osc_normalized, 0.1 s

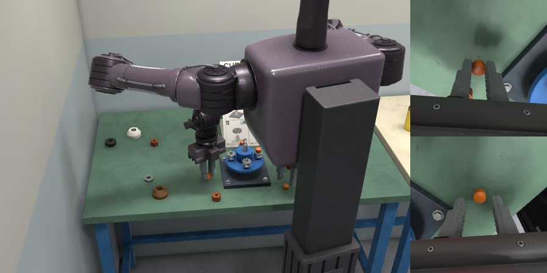R 187 -37 41, 0 0 -100, -84 -54 0, 34. L 280 191 47, 0 0 -100, 31 -95 0, 17. Base. Camera -929 546 1047, 79 -23 -56, -29 -96 -2

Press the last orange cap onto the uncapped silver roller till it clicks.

[0.000, 0.000, 0.000, 0.000, 0.000, 0.000, 0.38, 0.013, -0.042, 0.078, 0.004, -0.003, 0.060, 1.00, 0.000, 0.000, 0.000]
